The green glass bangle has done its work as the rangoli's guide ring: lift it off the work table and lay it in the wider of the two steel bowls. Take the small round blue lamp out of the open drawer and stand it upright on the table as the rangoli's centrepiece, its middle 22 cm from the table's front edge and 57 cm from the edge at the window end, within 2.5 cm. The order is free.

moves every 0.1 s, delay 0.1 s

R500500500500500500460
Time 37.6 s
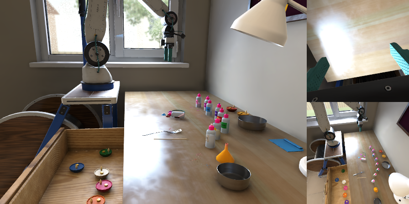C514 R527515572500600500512500401110

R500503495500500500460
R501507487500500500460
R503512477
R504516469
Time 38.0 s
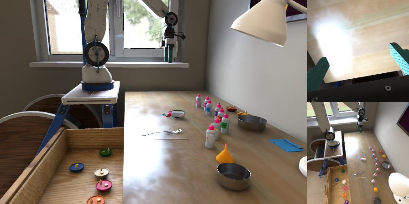C514 R528517568500600500512500401110

R505519461
R505522456
R505524453
R506524453499500500460
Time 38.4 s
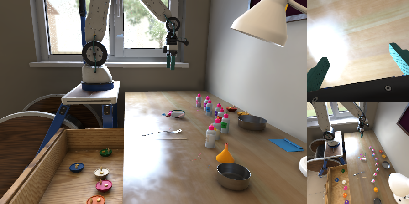C514 R530526551500600501512501401092

R506525453499500500460
R505525452499500500460
R505525453499500499476
R506526454
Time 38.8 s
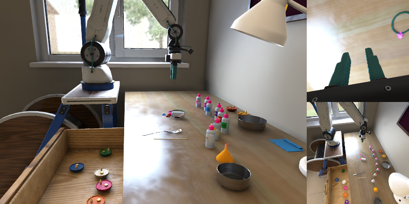C514 R533537530500600501512501401015

R506530456
R505533459
R504534466
R503532476
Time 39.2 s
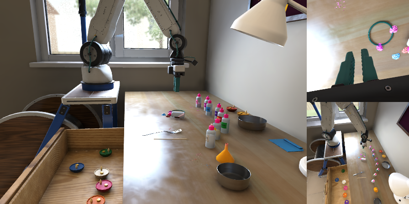C514 R535549513500600501512501401014

R502526486
R501519493
R501511498
R500505500
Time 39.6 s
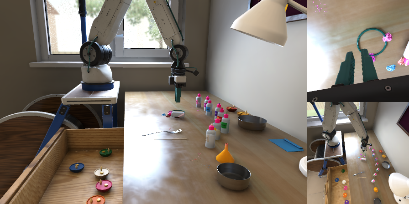C514 R536562506500600500512500401014

hold
hold
R500501500
R500507499
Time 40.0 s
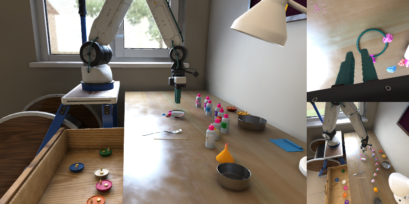C514 R536562506500600500512500401014

R499514499
R499518499
R499519500
R500514500
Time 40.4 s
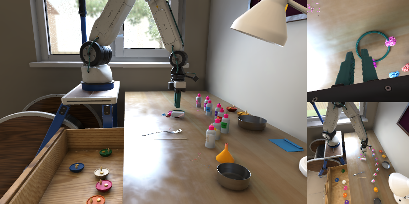C514 R536569505500600500512500401014

R500509500
R500505500
hold
R500501500500500500486
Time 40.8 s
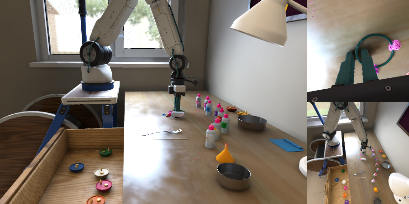C514 R536572505500600500512500401014

hold
hold
hold
hold
R499497500
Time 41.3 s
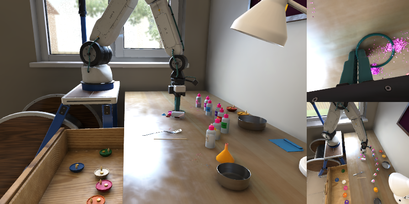C514 R536572505500600500512500401004

R499492500
R500485500
R500480500
R500477500
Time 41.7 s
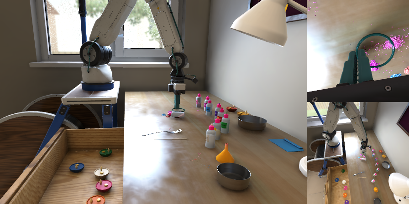C514 R536570505500600500512500401004

R500477500
R500486500
R500495500
hold
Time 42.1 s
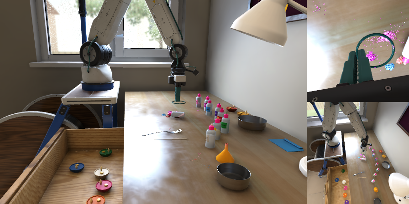C514 R536560505501600500512500401004

hold
R501499499
R504492497
R508484494
